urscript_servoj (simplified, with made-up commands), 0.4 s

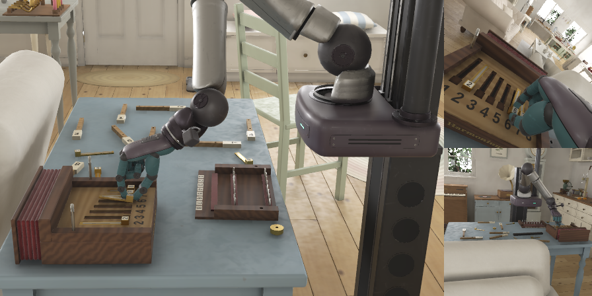R joints 15 60 50 121 40 -60 -48, 515 183 850, 22 5 -97, 98 -1 22, 1, tips 16 36 123, 16 60 125, 7 45 63, -10 42 56, -22 41 51. Torso joints 695. Base. Camera 398 1418 1431, -5 -93 -36, -100 4 2
servoj([0.2670, 1.0519, 0.8756, 2.1035, 0.7064, -1.0437, -0.8421])
rq_move(252)
set_thumb([0.016, 0.036, 0.123])
set_index([0.016, 0.060, 0.125])
set_middle([0.007, 0.045, 0.063])
set_ring([-0.010, 0.042, 0.056])
set_little([-0.022, 0.041, 0.051])
set_torso([0.695])
set_base([0.000, 0.000, 0.0000])

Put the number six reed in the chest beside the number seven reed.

servoj([0.2505, 1.0235, 0.8951, 2.0255, 0.9303, -0.9553, -1.0306])
rq_move(255)
set_thumb([0.017, 0.046, 0.120])
set_index([0.017, 0.049, 0.121])
set_ring([-0.011, 0.042, 0.057])
set_little([-0.021, 0.041, 0.051])
set_torso([0.693])
set_base([0.000, 0.000, -0.0002])
